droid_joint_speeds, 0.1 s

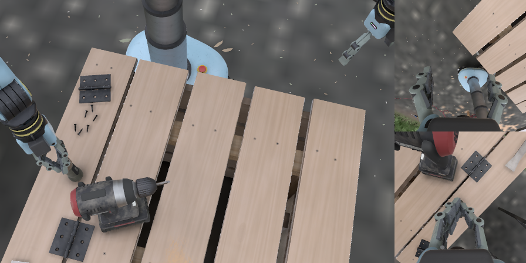R joints -57 130 94 113 -10 18, 482 -513 133, 35 -1 -94, -1 -100 0, 0. L joints 53 0 62 0 -115 0, 615 241 209, 0 0 -100, 0 -100 0, 104. Torso joints 546. Camera 867 -377 1014, -32 19 -93, 51 86 1

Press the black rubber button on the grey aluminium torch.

[0.56, -0.23, 0.23, -0.50, -0.46, 0.30, 0.62, 0.00, 0.00, -0.01, 0.00, 0.00, 0.00, 0.00, 0.000]
